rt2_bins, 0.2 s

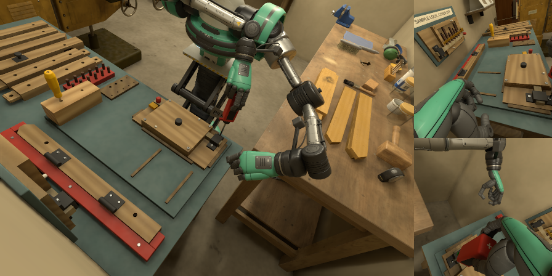R 332 273 1041, 2 -1 -100, 86 50 1, 36, tips 14 21 124, 23 71 125, 6 73 125, -10 43 56, -22 41 51. L 504 403 989, -28 -23 -93, -57 82 -3, 12, tips 18 -28 107, 18 -66 108, 7 -44 74, -10 -40 66, -21 -39 59. Base. Camera 907 410 1515, -61 -20 -77, -54 82 21

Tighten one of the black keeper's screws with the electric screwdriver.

0 128 128 128 128 128 128 199 128 128 128 128 128 128 128 128 128 128 128 128 128 128 128 128 128 128 128 128 128 223 128 128 128 128 128 128 128 128 128 128 128 128 128 128 128 128 128 128
